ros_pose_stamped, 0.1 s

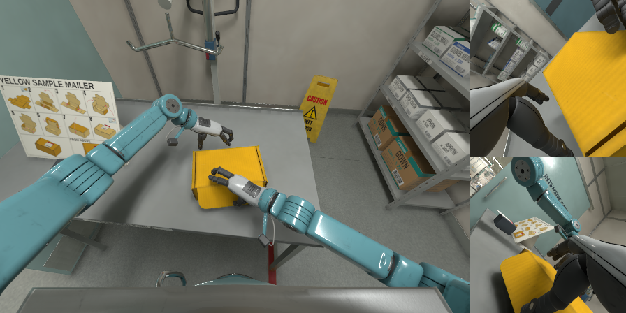R 381 31 946, 38 52 -77, 46 62 64, 96, tips 18 -11 122, 21 102 125, 4 106 125. L 574 72 937, 15 -8 -99, -13 99 -10, 96, tips 15 10 124, 21 -99 126, 4 -104 125. Base. Head 0 52. Camera 114 0 1452, 61 0 -79, 0 -100 0
right_pose: {position: {x: 0.3811, y: 0.0306, z: 0.9463}, orientation: {x: 0.293, y: 0.893, z: 0.324, w: 0.104}}
right_gripper: {position: 0.0960}
right_thumb: {thumb_x: 0.0179, thumb_y: -0.0106, thumb_z: 0.1221}
right_index: {index_x: 0.0209, index_y: 0.1023, index_z: 0.1253}
right_middle: {middle_x: 0.0040, middle_y: 0.1056, middle_z: 0.1254}
left_pose: {position: {x: 0.5736, y: 0.0722, z: 0.9370}, orientation: {x: -0.069, y: 0.994, z: -0.046, w: 0.070}}
left_gripper: {position: 0.0960}
left_thumb: {thumb_x: 0.0149, thumb_y: 0.0101, thumb_z: 0.1235}
left_index: {index_x: 0.0208, index_y: -0.0989, index_z: 0.1263}
left_middle: {middle_x: 0.0036, middle_y: -0.1041, middle_z: 0.1251}
base: {forward: 0.0000, left: 0.0000, turn_left: 0.000}
head: {pan: -0.001, tilt: 0.909}

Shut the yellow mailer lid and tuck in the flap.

right_pose: {position: {x: 0.3808, y: 0.0281, z: 0.9347}, orientation: {x: 0.288, y: 0.883, z: 0.351, w: 0.116}}
right_gripper: {position: 0.0954}
right_thumb: {thumb_x: 0.0134, thumb_y: -0.0069, thumb_z: 0.1230}
right_index: {index_x: 0.0210, index_y: 0.1052, index_z: 0.1242}
right_middle: {middle_x: 0.0040, middle_y: 0.1058, middle_z: 0.1254}
left_pose: {position: {x: 0.5704, y: 0.0453, z: 0.9287}, orientation: {x: -0.072, y: 0.995, z: 0.000, w: 0.069}}
left_thumb: {thumb_x: 0.0148, thumb_y: 0.0098, thumb_z: 0.1235}
left_index: {index_x: 0.0209, index_y: -0.1025, index_z: 0.1247}
left_middle: {middle_x: 0.0036, middle_y: -0.1043, middle_z: 0.1251}
base: {forward: 0.0001, left: 0.0001, turn_left: 0.000}
